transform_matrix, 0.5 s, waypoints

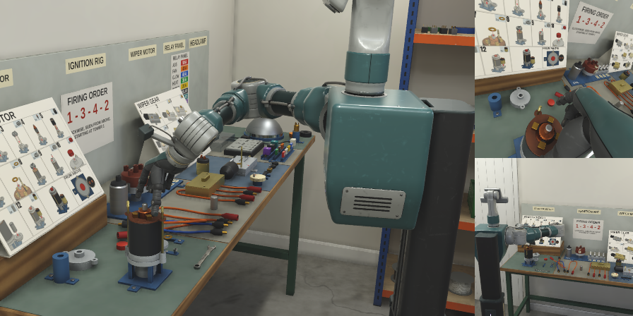R 498 -150 191, 26 17 -95, 57 -82 0, 72, tips 15 -12 123, 15 105 124, 7 44 74, -10 40 66, -22 39 59. Base. Camera 158 1017 656, 11 -95 -28, -99 -13 4
matrix: 0.783 0.566 0.257 0.498 0.539 -0.824 0.174 -0.150 0.310 0.002 -0.951 0.191; gripper: 0.072; thumb: 0.015 -0.012 0.123; index: 0.015 0.105 0.124; middle: 0.007 0.044 0.074; ring: -0.010 0.040 0.066; little: -0.022 0.039 0.059
base: 0.000 0.000 0.000

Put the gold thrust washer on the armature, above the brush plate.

matrix: 0.612 0.769 0.184 0.497 0.741 -0.639 0.206 -0.178 0.276 0.010 -0.961 0.219; gripper: 0.043; thumb: 0.015 0.007 0.118; index: 0.015 0.083 0.115; little: -0.021 0.039 0.059
